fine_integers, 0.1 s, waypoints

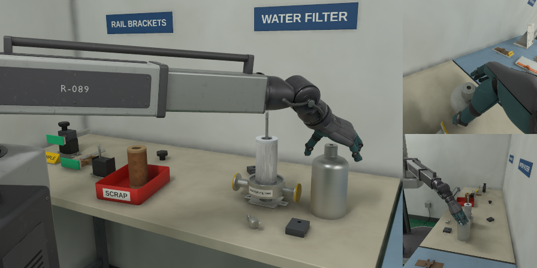R 477 -688 970, 50 6 -86, 12 -99 0, 93, tips 15 -10 122, 21 103 119, 4 105 123, -13 105 120, -29 101 98. Camera -539 -494 1286, 96 13 -26, 12 -99 -3
47706,-68845,96974,-29976,-1779,-8082,9310,1509,-1043,12216,2120,10340,11905,350,10505,12331,-1258,10512,11966,-2851,10144,9847

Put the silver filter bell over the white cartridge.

48131,-68991,92174,-30020,-1890,-8040,9310,1516,-1040,12219,2112,10316,11925,357,10442,12284,-1252,10517,11963,-2844,10095,9849
